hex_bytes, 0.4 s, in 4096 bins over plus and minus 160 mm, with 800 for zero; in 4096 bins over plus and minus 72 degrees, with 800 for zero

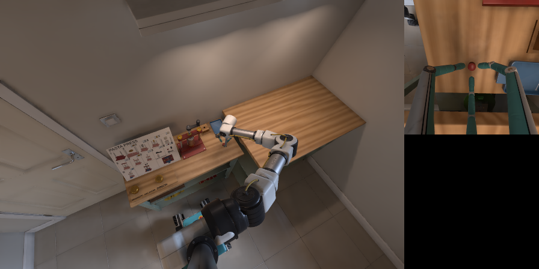R 173 1169 578, 0 100 -1, 7 1 100, 37, tips 0 -25 199, 22 13 199, -21 12 199. Camera 1211, 0 87 49, 100 0 0

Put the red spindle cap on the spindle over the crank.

80C804849800800800CA2800800800800800800800800800
